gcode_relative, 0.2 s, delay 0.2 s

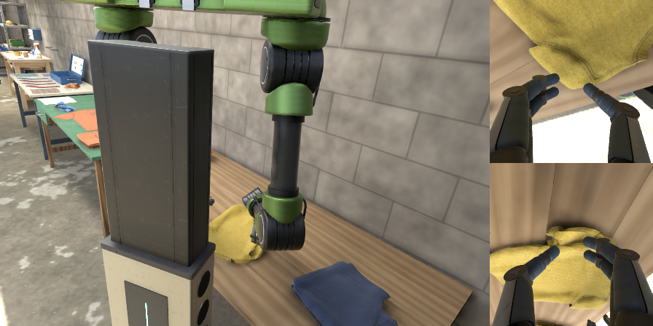R 381 -118 86, 12 0 -99, -99 12 -11, 36, tips 0 -27 145, 12 26 147, -12 26 146. L 354 162 70, 17 0 -99, -85 -51 -15, 36, tips 0 27 145, 12 -26 147, -12 -26 147. Base. Camera -633 -384 850, 87 31 -39, 36 -93 7

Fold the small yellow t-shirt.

T1 G91 G1 X4.7 Y-1.7 Z-0.3 A0.0 B0.4 C-0.3 S35.4
T2 G91 G1 X3.2 Y0.1 Z-0.1 A-0.3 B0.2 C0.5 S36.5
